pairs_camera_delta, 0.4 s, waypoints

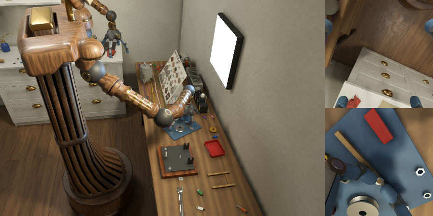R 164 103 1953, -5 78 63, 66 50 -56, 15, tips 0 -17 162, 146 0 157, 0 18 162, -146 0 158. L -396 -484 2179, -2 77 64, -16 63 -76, 195, tips 0 110 179, 110 0 179, 0 -110 179, -110 0 179. Base. Camera 2166, 2 -77 -64

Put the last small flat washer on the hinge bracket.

R: position x=-1 y=+1 z=+1 grip=-9 thumb thumb_x=+0 thumb_y=+4 thumb_z=+1 index index_x=+0 index_y=+0 index_z=+0 middle middle_x=+0 middle_y=-5 middle_z=+1 ring ring_x=+0 ring_y=+0 ring_z=+0 | L: position x=+0 y=+0 z=+0 rotation rx=+0.1 ry=+0.0 rz=+0.0 | base forward=+0 left=+0 turn_left=+0.0
